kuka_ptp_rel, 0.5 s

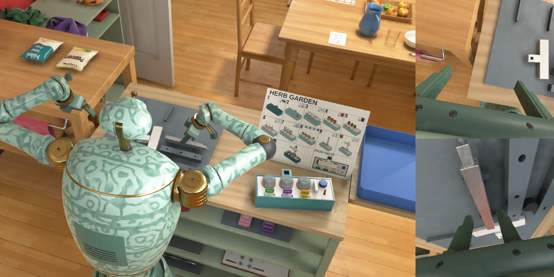R joints 107 41 -95 109 -96 69 134, 506 -67 63, 1 50 -87, -100 0 -1, 42. L joints 127 89 -66 144 151 -126 102, 362 332 227, 44 -1 -90, 0 -100 1, 110. Torso joints 198. Base. Camera -710 -536 1391, 67 20 -72, 31 -95 2

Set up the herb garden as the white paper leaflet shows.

R: PTP_REL {A1 -3.05, A2 -0.24, A3 -1.18, A4 -0.16, A5 -2.40, A6 -2.93, A7 1.35}
